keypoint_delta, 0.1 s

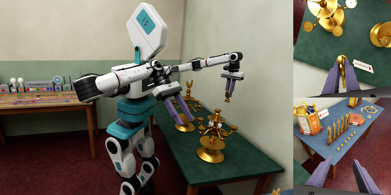R 162 315 610, 48 71 -52, -74 0 -68, 59. L 570 367 1091, 0 100 0, -64 0 77, 13. Base. Camera 741, 1 34 94, 100 -2 0

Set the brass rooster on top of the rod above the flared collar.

R500500500 L500500499508499491491499511
